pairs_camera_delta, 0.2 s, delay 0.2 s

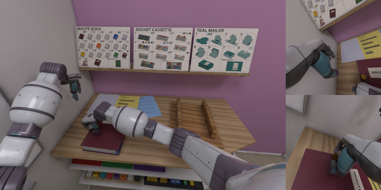R -342 241 862, -6 81 58, -88 -32 35, 16, tips 24 33 133, 26 84 135, 9 54 93. L -422 -4 821, -1 80 61, 25 59 -77, 52, tips 21 -22 153, 30 -94 154, 6 -94 154. Base. Head -26 34. Camera 737, 0 -83 -56

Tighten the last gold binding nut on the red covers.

R: position x=+4 y=+10 z=-15 rotation rx=-0.2 ry=-0.1 rz=+0.1 grip=+1 thumb thumb_x=+0 thumb_y=-1 thumb_z=+0 index index_x=+0 index_y=-1 index_z=+0 middle middle_x=+0 middle_y=+0 middle_z=+0 | L: position x=+0 y=+0 z=-1 grip=+1 thumb thumb_x=+0 thumb_y=+0 thumb_z=+0 middle middle_x=+0 middle_y=+0 middle_z=+0 | base forward=+0 left=+0 turn_left=+0.0
